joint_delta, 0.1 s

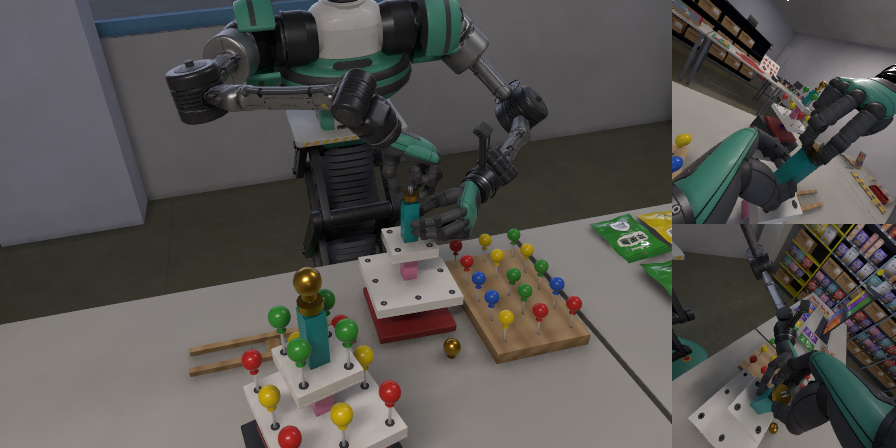R joints 94 28 -82 77 117 -75 -54, 505 -8 279, 0 -1 -100, -19 98 -1, 18, tips 16 32 123, 26 63 124, 3 66 124, -9 40 62, -21 39 56. L joints 29 42 -40 105 90 -22 39, 508 6 219, -5 -98 -21, -100 5 1, 21, tips 14 -28 124, 23 -63 126, 6 -64 125, -10 -43 56, -22 -42 51. Torso joints 290. Base. Camera 1255 -273 754, -82 15 -56, 21 98 -6

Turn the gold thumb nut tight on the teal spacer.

R539574446642391652814482t505541478i494481492m502478490r499500497l501500499 L500500501500503499497485t501479494i498515495m499509496r500501500l501501501 B500500500
